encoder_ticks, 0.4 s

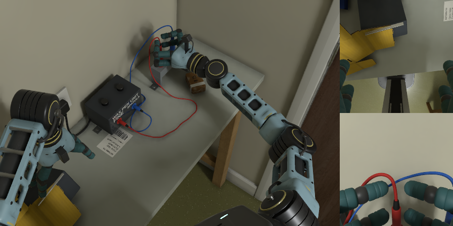R joints 31 56 -21 70 132 -14 15, 699 -482 174, 99 14 -1, 14 -99 0, 15, tips 19 -16 109, 19 16 109, -19 16 109, -19 -16 109. L joints 121 6 -101 64 -60 97 -34, 499 -1 268, 0 0 -100, 0 -100 0, 112, tips 19 66 131, 19 -66 131, -19 -66 131, -19 66 131. Torso joints 653. Base. Camera 26 138 1093, 41 -41 -82, -71 -70 0
2406,2680,1813,2840,3553,1885,2223,15,19,-16,109,19,16,109,-19,16,109,-19,-16,109,3421,2117,900,2771,1370,3156,1667,112,19,66,131,19,-66,131,-19,-66,131,-19,66,131,653,0,0,2048

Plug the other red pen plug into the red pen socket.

2412,2673,1815,2834,3551,1884,2218,0,19,-7,109,19,7,109,-19,10,109,-19,-11,109,3421,2118,900,2771,1370,3155,1667,112,19,66,131,19,-66,131,-19,-66,131,-19,66,131,653,0,0,2048
